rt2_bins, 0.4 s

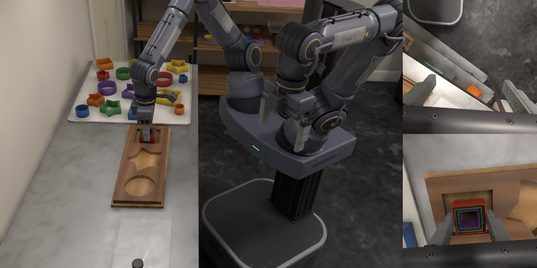R 494 -133 40, 0 0 -100, 54 84 0, 50. L 372 327 291, 0 0 -100, 0 100 0, 110. Base. Camera 953 841 833, -46 -66 -60, -84 54 4

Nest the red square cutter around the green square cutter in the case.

0 128 128 128 128 128 128 104 128 128 128 128 128 128 0 128 128 128
